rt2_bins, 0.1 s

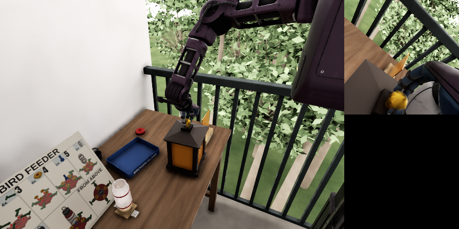R 452 -159 995, 0 0 -100, 4 -100 0, 22, tips 12 22 104, 20 56 105, 4 56 105, -9 35 47, -18 35 43. Base. Camera 127 430 1450, 47 -70 -53, -84 -54 -4

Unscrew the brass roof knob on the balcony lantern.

0 128 128 128 128 128 170 232 128 128 128 128 128 128 128 128 128 128 128 128 128 128 128 128 128 128
